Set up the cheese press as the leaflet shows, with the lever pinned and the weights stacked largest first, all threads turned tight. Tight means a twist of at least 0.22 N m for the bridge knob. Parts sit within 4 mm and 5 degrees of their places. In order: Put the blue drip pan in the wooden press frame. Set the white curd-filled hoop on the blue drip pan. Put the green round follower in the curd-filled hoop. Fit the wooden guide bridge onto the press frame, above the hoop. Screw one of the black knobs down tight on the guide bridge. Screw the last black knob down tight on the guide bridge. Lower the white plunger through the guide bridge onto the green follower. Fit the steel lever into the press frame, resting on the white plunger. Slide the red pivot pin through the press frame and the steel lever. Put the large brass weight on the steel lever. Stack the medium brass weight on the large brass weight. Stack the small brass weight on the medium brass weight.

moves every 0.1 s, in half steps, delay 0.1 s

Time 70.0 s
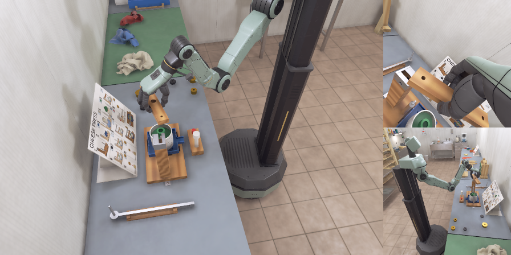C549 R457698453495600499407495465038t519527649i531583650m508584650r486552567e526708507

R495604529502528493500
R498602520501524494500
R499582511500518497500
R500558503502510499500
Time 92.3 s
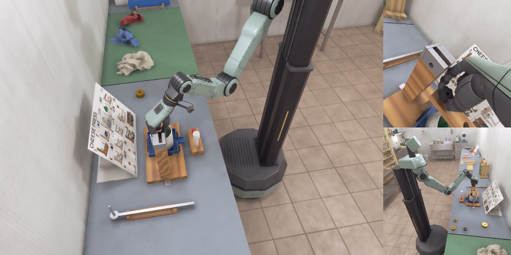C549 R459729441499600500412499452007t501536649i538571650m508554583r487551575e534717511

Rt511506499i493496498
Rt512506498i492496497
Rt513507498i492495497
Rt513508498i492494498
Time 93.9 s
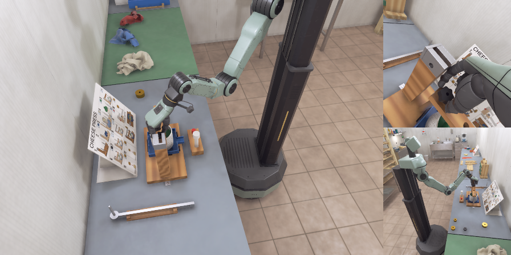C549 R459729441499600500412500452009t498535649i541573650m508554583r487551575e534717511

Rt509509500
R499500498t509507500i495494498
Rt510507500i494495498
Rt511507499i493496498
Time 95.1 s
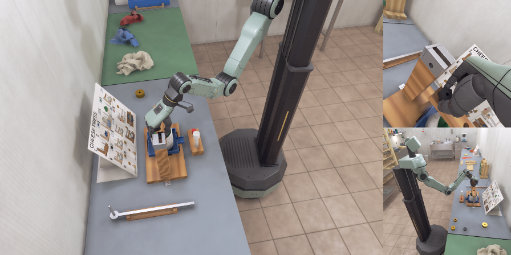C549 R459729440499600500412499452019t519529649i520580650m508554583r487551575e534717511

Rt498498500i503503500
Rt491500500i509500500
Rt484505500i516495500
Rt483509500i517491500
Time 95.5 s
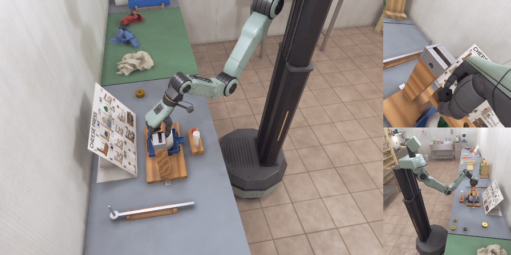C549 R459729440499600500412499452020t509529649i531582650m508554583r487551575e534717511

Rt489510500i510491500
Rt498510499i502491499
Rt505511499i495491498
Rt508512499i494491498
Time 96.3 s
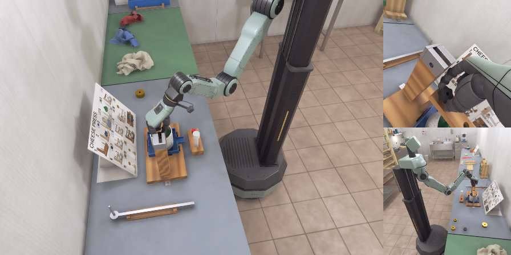C549 R459729441499600500412499452010t503534649i536573651m508554583r487551575e534717511

Rt513507498i492496497
Rt513508498i491495497
Rt513508498i492494498
Rt511510498i493492498
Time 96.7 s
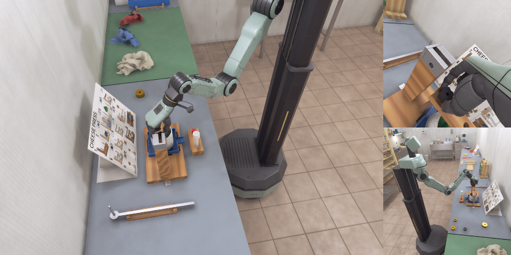C549 R459729440499600500412499452016t512531649i527578650m508554583r487551575e534717511

Rt509510498
Rt503500499i497501499
Rt501497499i499503499
Rt500497499i501504499
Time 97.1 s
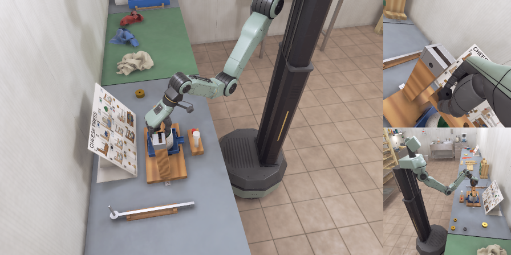C549 R459729440499600500412499452019t519529649i521581650m508554583r487551575e534717511

Rt494499500i506502500
Rt486503500i513497501
Rt482508500i517492500
Rt485510500i514491500
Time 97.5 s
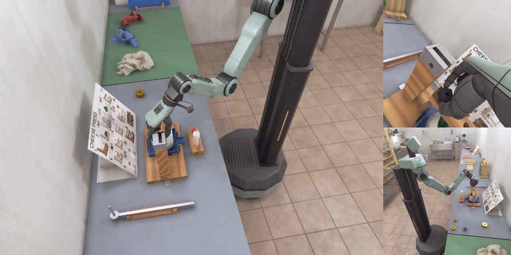C549 R459729440499600500412499452017t505530649i535580650m508554583r487551575e534717511

Rt494509500i505491499
Rt503511500i498491499
Rt508511499i494490498
Rt510509500i495493499
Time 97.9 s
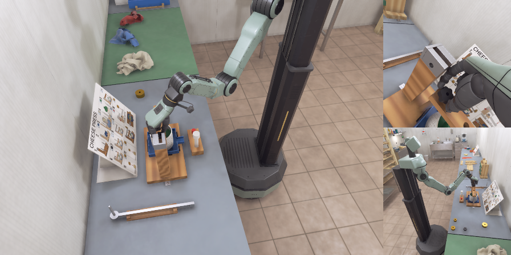C549 R459729441499600500412500452007t499536649i539571650m508554583r487551575e534717511

Ri495494498
Rt510507499i494495498
Rt511507499i493496498
Rt513507498i492496497
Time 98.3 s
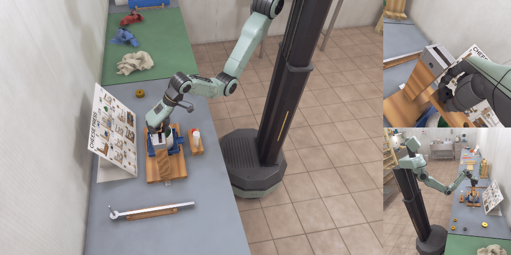C549 R459729441499600500412499452010t503534649i536573650m508554583r487551575e534717511

Rt513507498i491495497
Rt513508498i492494498
Rt512509498i493493498
Rt510510498i495492498
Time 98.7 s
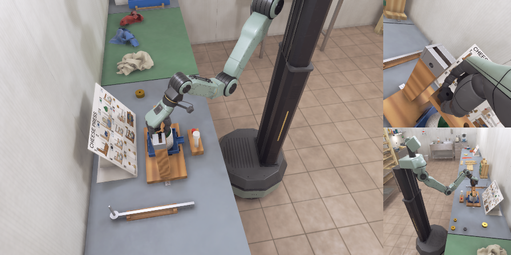C549 R459729440499600500412499452017t514530649i526578650m508554583r487551575e534717511

Rt504501499i496500499
Rt502498499i498503499
Rt501497499i500504500
Rt497498500i504502500
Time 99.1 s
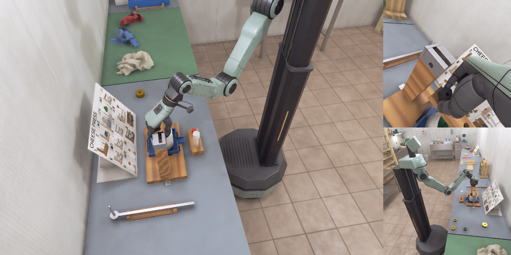C549 R459729440499600500412499452020t519528648i520582650m508554583r487551575e534717511

Rt489501500i511499500
Rt483506500i516494500
R500502500t483510500i516491500
Rt490510500i508491500
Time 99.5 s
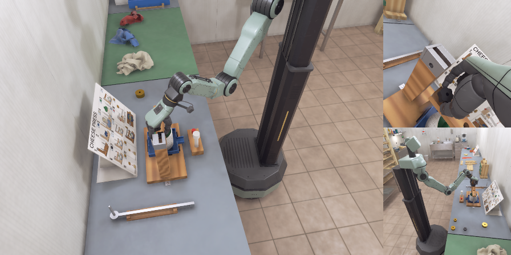C549 R459729440499600500412499452015t502531649i538577650m508554583r487551575e534717511

Rt499510500i500491499
Rt507511499i495491498
Rt509512499i494491498
Rt509508500i495494499
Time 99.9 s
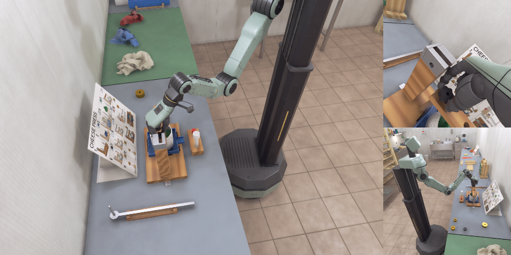C549 R459729441499600500412500452007t499536649i539571650m508554583r487551575e535717511

Rt510507500i495495498
Rt512507499i494496497
Rt513507499i493496498
Rt513507498i491496497
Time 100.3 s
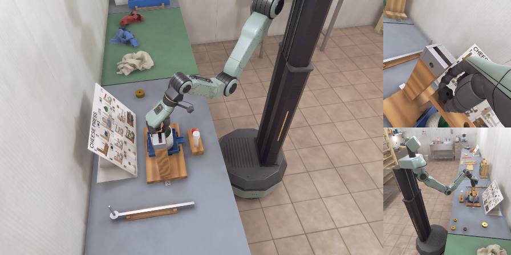C549 R459729441499600500412499452012t505533649i534575650m508554583r487551575e534717511

Rt513508498i491495498
Rt512509498i492493498
Rt511510498i494492498
hold
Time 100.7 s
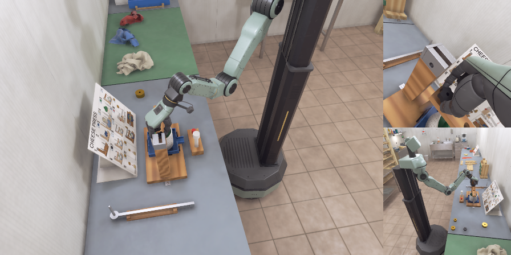C549 R459729440499600500412499452017t517530649i523579650m508554583r487551575e534717511

Rt503500499i498501499
Rt501497499i499504500
Rt499497499i501504500
Rt493499500i508501500
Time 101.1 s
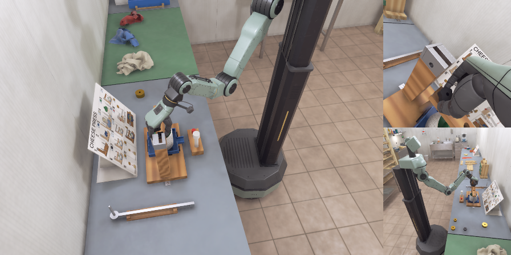C549 R459729440499600500412499452021t519528648i521582650m508554583r487551575e534717511

Rt485504500i515496500
Rt482509500i517492500
Rt487510500i512490500
Rt496510500i503491499
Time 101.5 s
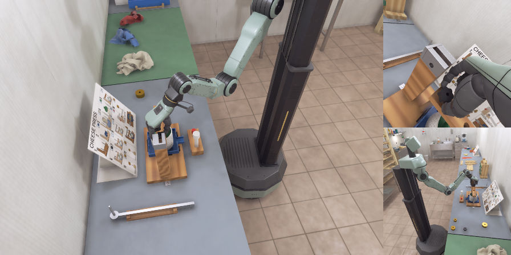C549 R459729440499600500412499452014t502532649i539577650m508554583r487551575e534717511

Rt504511499i496491498
Rt508512499i494491498
Rt509509500i495494499
Rt510508500i495494498
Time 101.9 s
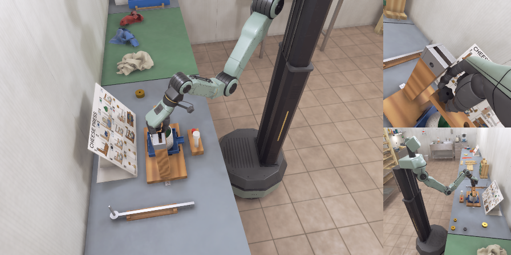C549 R459729441499600500412500452007t500536649i538571650m508554583r487551575e535717511

Rt511507500i494495498
Rt512507499i493496498
Rt513508498i492496497
Rt513508498i491495497
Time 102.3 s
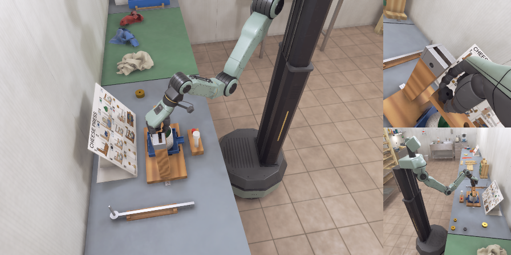C549 R459729440499600500412499452013t505532649i533575651m508554583r487551575e534717511

Rt513509497i492494497
Rt511510498i493492498
Rt509511498i495491498
Rt504501499i497500500
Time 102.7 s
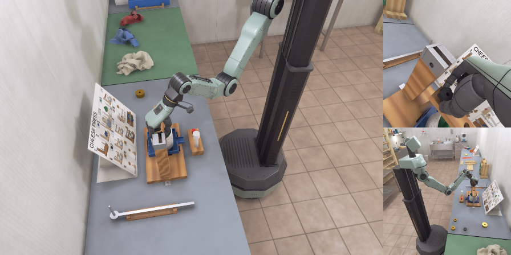C549 R459729440499600500412499452018t518529649i521579650m508554583r487551575e534717511

Rt501498499i499503500
Rt500497499i500504499
Rt495499500i505502500
Rt488502500i512498500
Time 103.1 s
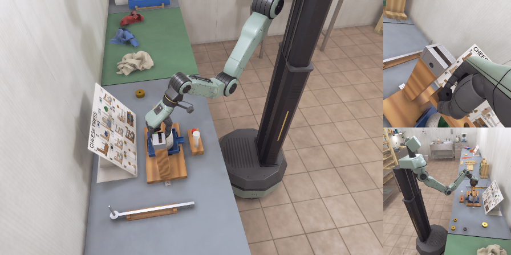C549 R459729440499600500412499452022t518527648i522583650m508554583r487551575e534717511

Rt482507500i517493500
Rt484510500i515491500
Rt492510500i507491500
Rt502510500i499491499
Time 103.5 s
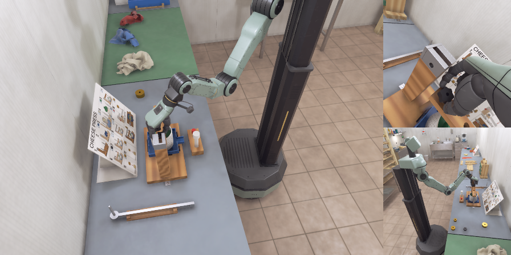C549 R459729440499600500412500452012t499533649i540575650m508554583r487551575e534717511

Rt507511499i494490498
Rt510509500
Ri495494498
Rt510508500i494495498
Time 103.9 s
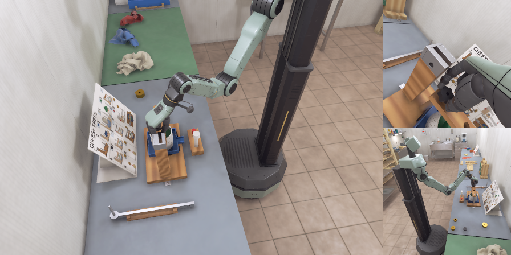C549 R459729441499600500412499452007t500536649i538571650m508554583r487551575e534717511

Rt511507499i493496498
Rt513507498i492496497
Rt514507498i492495497
Rt514508498i492494497
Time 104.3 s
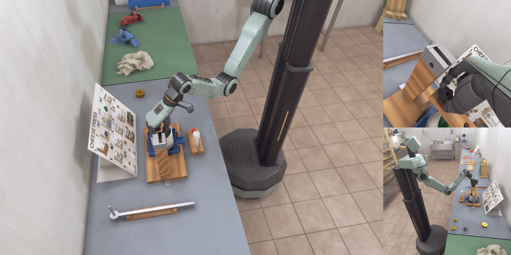C549 R459729440499600500412500452014t507532649i532576650m508554583r487551575e534717511

Rt512510498i492493498
Rt510511498i494492498
Rt505502499i496500500
Rt502499499i498501499
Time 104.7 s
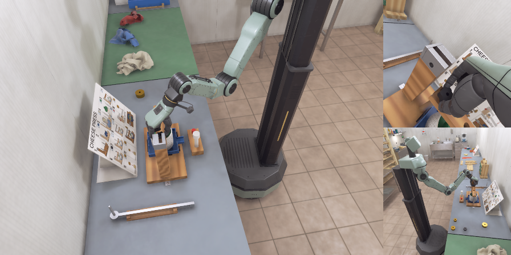C549 R459729440499600500412499452018t518530649i521580650m508554583r487551575e534717511

Rt501497499i499503499
Rt498498500i502503500
Rt491500500i509500500
Rt484505500i516495500
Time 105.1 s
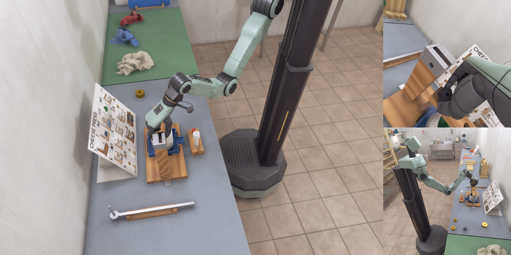C549 R459729440499600500412499452022t515527649i524583650m508554583r487551575e534717511

Rt483510500i517491500
Rt489510500i511491500
Rt498510499i502491499
Rt505511499i495491498
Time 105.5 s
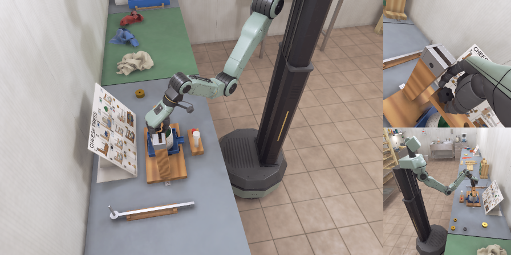C549 R459729440499600500412500452009t499535649i541572650m508554583r487551575e534717511

Rt508512499i494491498
Rt509509500i495493499
Rt510508500i495494499
Rt511507500i494495498
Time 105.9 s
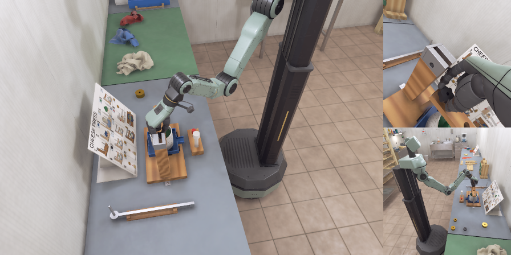C549 R459729440499600500412499452009t501535649i538572651m508554583r487551575e534717511

Rt512507499i492496497
Rt513508498i491496497
Rt514509497i491495497
Rt513510497i492493497
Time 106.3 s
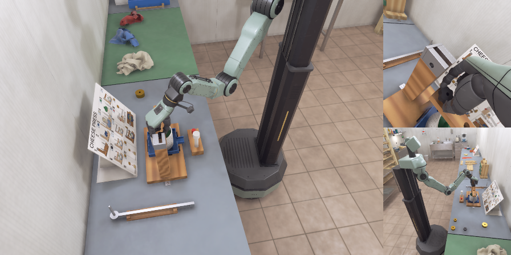C549 R459729440499600500412500452016t508530649i530577650m508554583r487551575e534717511

Rt511511498i493492498
Rt509511498
Rt503501500i498500500
Rt500498499i499503499
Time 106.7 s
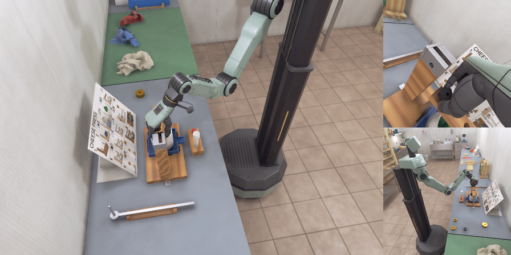C549 R459729440499600500412499452019t520529649i521580650m508554583r487551575e534717511

Rt499497499i501503499
Rt493499499i506501500
Rt486503500i513498500
Rt482508500i517493500
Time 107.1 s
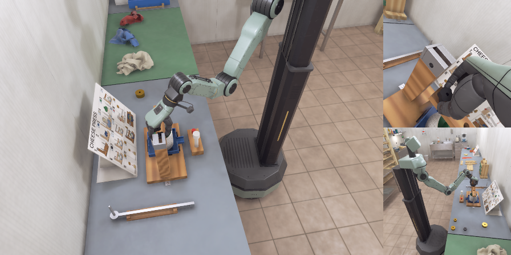C549 R459729440499600500412499452021t512527648i528582650m508554583r487551575e534717511

Rt485510500i514491500
Rt494510500i505491500
Rt503510500i498491499
Rt508511499i494490498
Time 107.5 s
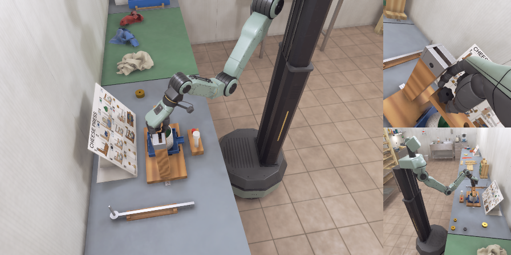C549 R459729440499600500412500452009t498535649i540572650m508554583r487551575e534717511

Rt510509500i495493498
Rt510508500i495494498
Rt511507500i494495498
Rt512507499i493495498
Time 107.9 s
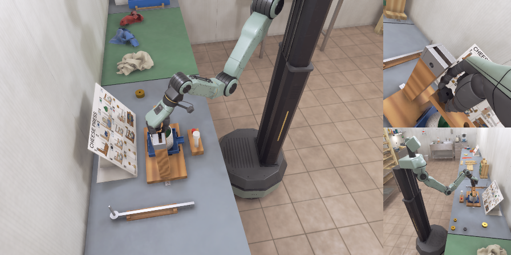C549 R459729441499600500412499452009t501535649i538572650m508554583r487551575e534717511

Rt513507498i492495497
Rt513508498i491494497
Rt513509498i491494497
Rt512510498i492492498
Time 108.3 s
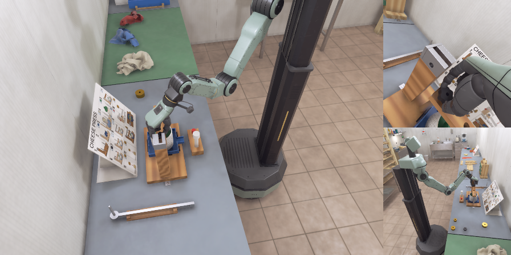C549 R459729440499600500412499452017t510530649i528578650m508554583r487551575e534717511

Rt510511498i495491498
Rt505502499i497499499
Rt502499499i499502499
Rt501497499i500503499
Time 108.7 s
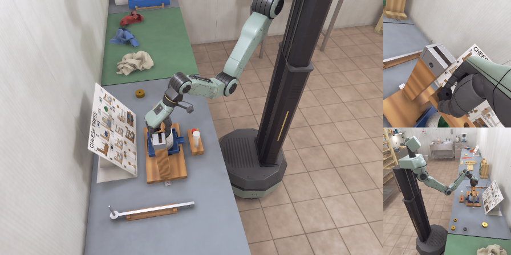C549 R459729440499600500412499452020t519528649i520581650m508554583r487551575e534717511

Rt497498500i503502500
Rt490501500i511499500
Rt483506500i517494500
Rt483510500i516491500
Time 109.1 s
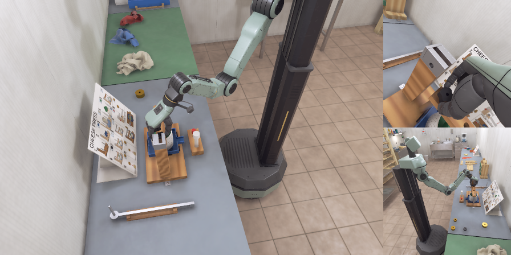C549 R459729440499600500412499452021t512527649i529582650m508554583r487551575e534717511

Rt490510500i508491500
Rt500510499i500491499
Rt507511499i495491498
Rt508512499i494491498
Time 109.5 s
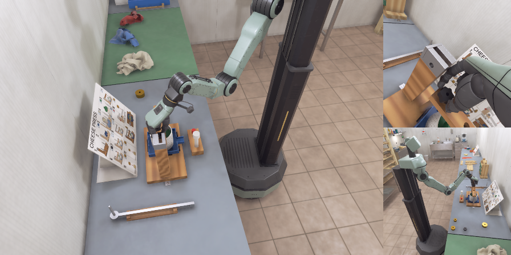C549 R459729441499600500412500452008t499536649i540571650m508554583r487551575e534717511

Rt509508500i495493499
Rt510508500i495494498
Rt511507499i493495497
Rt512507498i492496497
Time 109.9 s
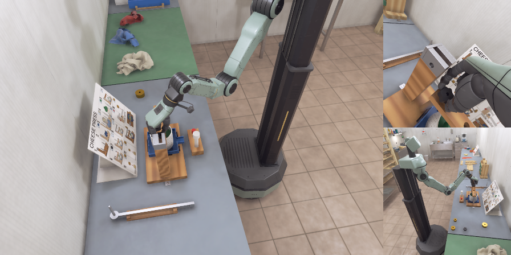C549 R459729440499600500412499452010t502534649i537572650m508554583r487551575e534717511

Rt513508498i491495497
R498500501t514509498i492494498
Rt513510498i492493498
Rt511511498i493492498
